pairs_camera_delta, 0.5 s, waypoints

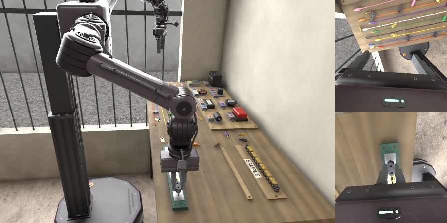R 32 233 776, -2 90 43, -99 3 -11, 17. L -41 -372 1467, -3 90 44, -17 43 -89, 110. Base. Camera 596, 2 -90 -44

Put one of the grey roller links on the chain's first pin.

R: position x=+1 y=+12 z=+5 rotation rx=+0.0 ry=+0.0 rz=-0.1 grip=-17 | L: position x=+0 y=+0 z=+0 rotation rx=-0.1 ry=+0.0 rz=+0.0 | base forward=+0 left=+0 turn_left=+0.0
